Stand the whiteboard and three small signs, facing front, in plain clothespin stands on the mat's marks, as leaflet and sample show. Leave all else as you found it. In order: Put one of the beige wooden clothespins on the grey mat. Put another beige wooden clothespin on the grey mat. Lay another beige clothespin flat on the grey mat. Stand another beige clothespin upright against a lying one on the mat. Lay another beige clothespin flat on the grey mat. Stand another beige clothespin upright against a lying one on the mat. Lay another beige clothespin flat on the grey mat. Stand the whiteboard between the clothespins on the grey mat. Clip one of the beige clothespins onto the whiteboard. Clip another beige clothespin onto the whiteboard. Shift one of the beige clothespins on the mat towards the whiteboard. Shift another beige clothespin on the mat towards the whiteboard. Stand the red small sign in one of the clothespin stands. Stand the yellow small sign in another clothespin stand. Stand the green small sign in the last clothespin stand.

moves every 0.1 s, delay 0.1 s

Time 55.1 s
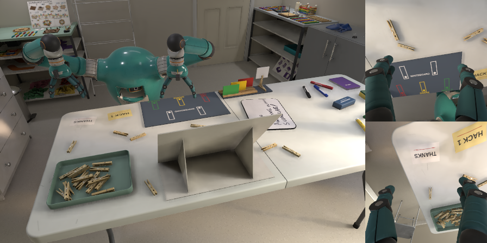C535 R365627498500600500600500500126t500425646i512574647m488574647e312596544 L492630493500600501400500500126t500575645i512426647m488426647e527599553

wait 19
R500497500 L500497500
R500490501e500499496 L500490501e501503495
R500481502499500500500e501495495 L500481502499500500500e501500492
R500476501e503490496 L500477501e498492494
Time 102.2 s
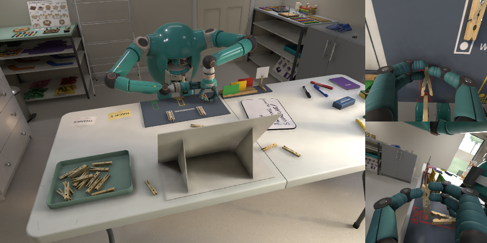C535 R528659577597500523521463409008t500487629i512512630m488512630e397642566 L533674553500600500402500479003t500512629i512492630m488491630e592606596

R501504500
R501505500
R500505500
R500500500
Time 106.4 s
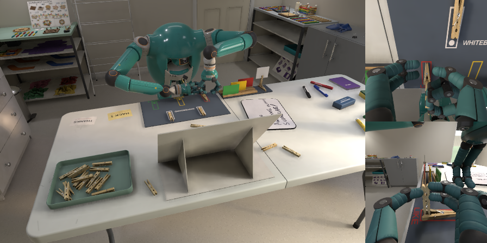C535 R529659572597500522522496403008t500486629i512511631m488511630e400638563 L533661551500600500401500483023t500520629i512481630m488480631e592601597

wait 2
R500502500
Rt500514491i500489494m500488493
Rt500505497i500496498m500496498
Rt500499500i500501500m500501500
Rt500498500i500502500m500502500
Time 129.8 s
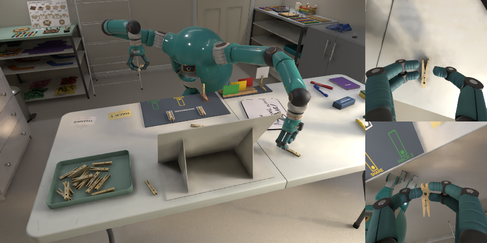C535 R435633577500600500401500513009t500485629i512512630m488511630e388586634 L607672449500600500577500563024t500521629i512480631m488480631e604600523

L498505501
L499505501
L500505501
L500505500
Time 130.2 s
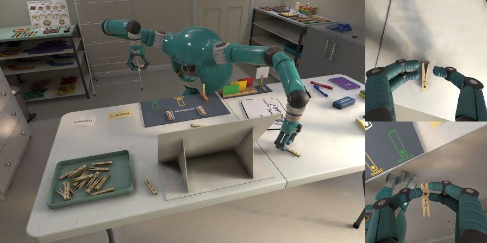C535 R435633577500600500401500513009t500485629i512512630m488511630e388586634 L606674450500600500578500563024t500521629i512480631m488480631e604600523

L500505500
L500506500
L500506500
L500506500
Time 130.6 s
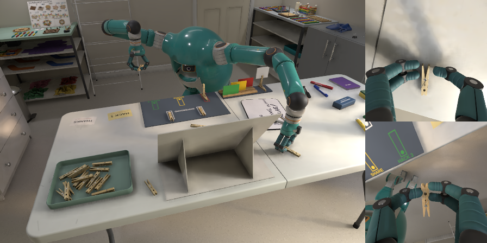C535 R435633577500600500401500513009t500485629i512512630m488511630e388586634 L606676450500600500578500563024t500521629i512480631m488480631e604600522

L500506500
L500500500
Lt500500501i500500501
hold
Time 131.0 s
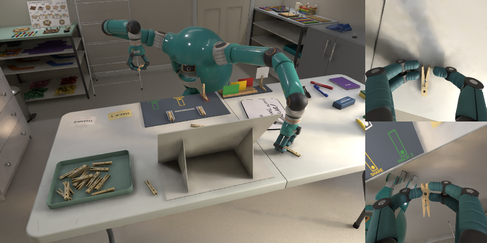C535 R435633577500600500401500513009t500485629i512512630m488511630e388586634 L606677450500600500578500563024t500521629i512480630m488480630e604601522

hold
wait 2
Lt500495500i500505500m500505500
hold
Li500505500m500505500
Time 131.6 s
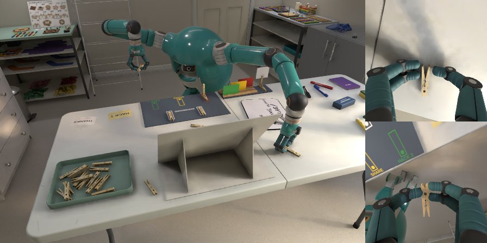C535 R435633577500600500401500513009t500485629i512512630m488511630e388586634 L606677450500600500578500563017t500518629i512483630m488483630e604601522

L500500500t500497500i500505500m500505500
Li500505500m500505500
Lt500497500i500505500m500505500
Lt500501500i500500499m500501500
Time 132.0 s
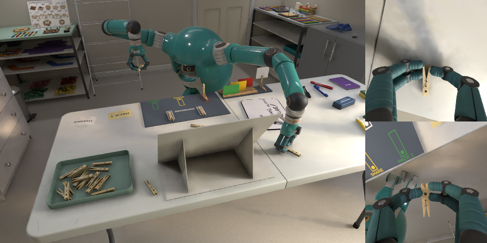C535 R435633577500600500401500513009t500485629i512512630m488511630e388586634 L606677450500600500578500562011t500516630i512488631m488488631e604601522

Lt500498498i500501499m500501499
Lt500496497i500503498m500503498
Rt500505497i500496499m500497499 Lt500495497i500504498m500503498
Lt500494498i500505498m500505498
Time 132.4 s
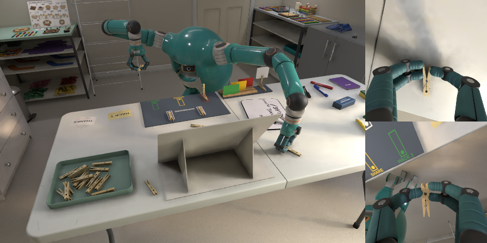C535 R435633577500600500401500513009t500485629i512512630m488511630e388586634 L606677450500600500578500563010t500515628i512488630m488488630e604601522

Lt500497499i500503499m500503499
hold
hold
hold
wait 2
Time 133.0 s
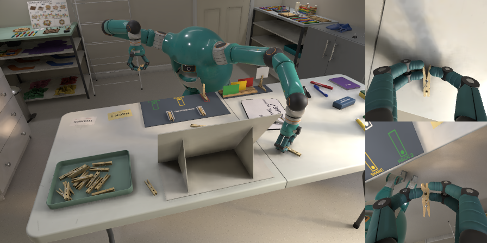C535 R435633577500600500401500513009t500485629i512512631m488512630e388586634 L606677450500600500578500563010t500515629i512488630m488488631e604601522

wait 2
R500500499499510498500 L498488502500502500500
R501500498499522495500 L493477504500507500500
R502500498499531492500 L481473510499519500500
R502501497500537489500 L469475516500531500500
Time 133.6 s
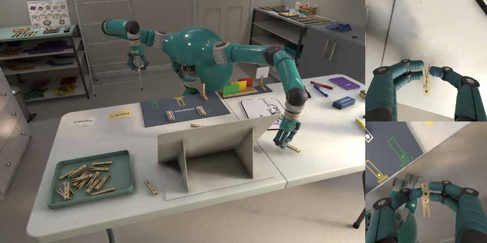C535 R436633576506600498409506541009t500485629i512512631m488512630e387587636 L602669452500600499586500551010t500515629i512488630m488488631e607598526

R501501496501540488500e497500514 L463480521500537499500
R501501496503540487500e497500515 L459486522500538499500t500496499i500504499m500504498
R502501496504540485500e496503516 L458489523500538500500t500497499
R501502497506539484500e496505515 L458490523501538500500i500504498
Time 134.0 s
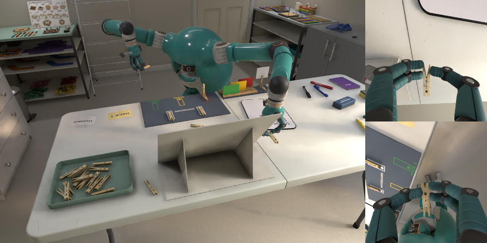C535 R437634574523597493451518585009t500485629i512512631m488512630e386588642 L585662461501600499600499497010t500515629i512488631m488488631e612596531

R501502497508539483500 L458491523501538500500i500503498
R501503497509538482500t500505498i500495497m500496498 L458493523501538500500m500503498
R501504497511537481500 L458496523501538500500
R501504497513536479500 L457498523501538500500
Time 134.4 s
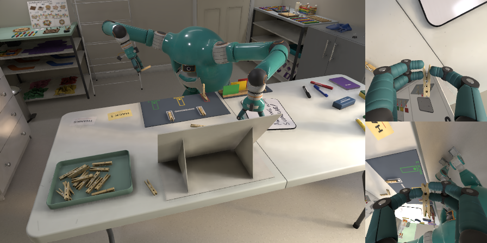C535 R438635573543589488509509599009t500485629i512512630m488512630e384591649 L567659471501600499582499442010t500515629i512488630m488488630e612595531

R500504497515535478500e498505516 L456500523500538500500
R500504498517533477500 L456500523500538500500
R501504498519531476500 L458500523501537500500
R501505498521530475500 L457500523501537500500
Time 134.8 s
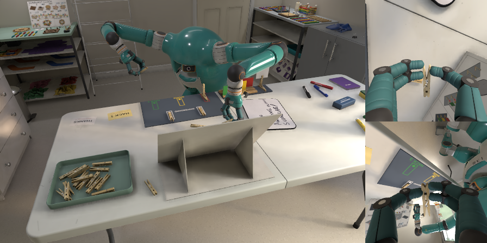C535 R439636572561577483550479584009t500485629i512512630m488512630e383593653 L550659480501600499544499410010t500515629i512488630m488488630e608595528

R500506498523528474500 L457501523501538500500
R500506498525526474500 L457500523500538500500e478496485
R500506498526523474500 L457500523500537500500
R501505499528522474500 L457499524500538501500
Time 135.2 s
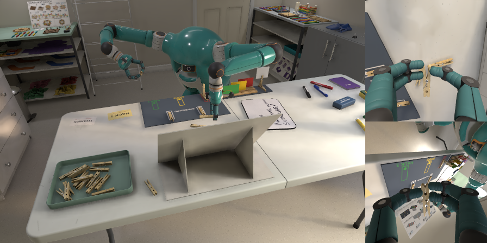C535 R439638570581554477558428537009t500485629i512512630m488512630e382598658 L529658491501600499481499402010t500515629i512488630m488488630e597594520

R500506499529519475500 L458501524501538500500
R501506499530517475500e499506497 L457500523500538500500
R501506498532515475500 L456500523500538500500
R500505498533513476500 L457500523500538500500e463496487
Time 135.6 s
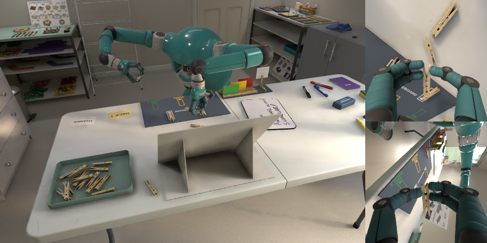C535 R440640570591533474529406484009t500485629i512512630m488512630e381601657 L510659501500600499430500429010t500515629i512488630m488488630e584594513

R500506499534511476500 L457500523501538500500e461495489
R501506499534509477500 L457500523500538500500
R501506499534507478500 L458501523500537500500
R501506499534505478500 L458500523500537500500
